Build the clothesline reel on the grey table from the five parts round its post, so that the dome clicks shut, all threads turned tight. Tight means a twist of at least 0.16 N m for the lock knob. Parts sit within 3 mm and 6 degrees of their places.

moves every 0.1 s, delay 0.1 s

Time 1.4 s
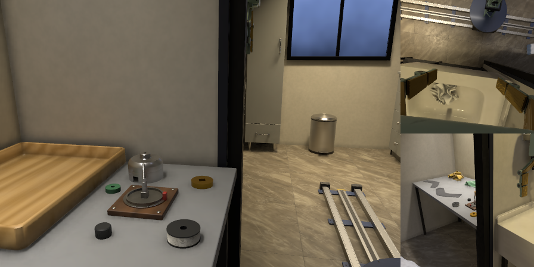C516 R542513566500600500481500402176e601330535

hold
R508500498
R520500496
R534500494
R544499492
R550500491
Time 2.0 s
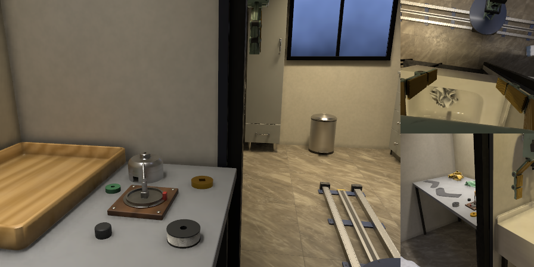C516 R552513564500600500481500402176e604327535

R552499490
R545500492
R535500494
R521500496
R509500498
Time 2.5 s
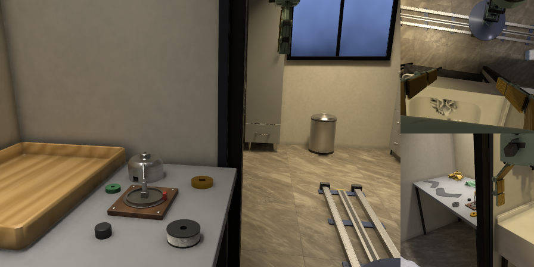C516 R575513560498600500481500402176e616320534

hold
hold
hold
B500502500
B500507500
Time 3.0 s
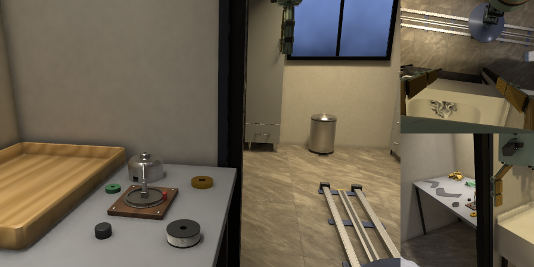C516 R576513559500600500481500402176e617320534

B500515500
B500523500
B500531500
B500538500
B500545499
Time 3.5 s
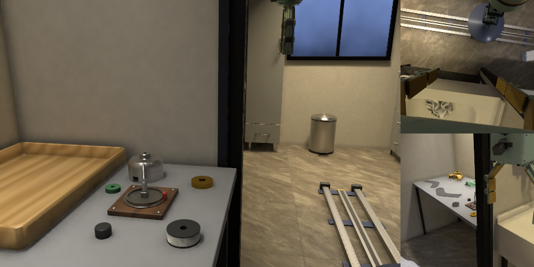C516 R574513549500600500481500402176e615320525

B500550499
B500555500
B500559500
B500564499
B500566499
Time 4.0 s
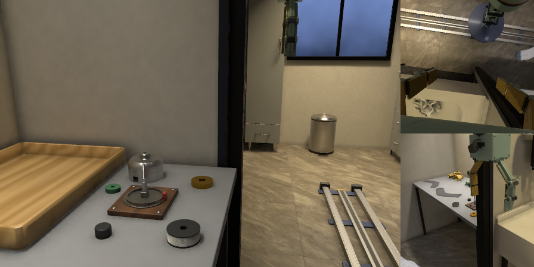C516 R569513521500600500481500402176e610320499

B500568500
B500570500
B500571499
B500570499
B500568500
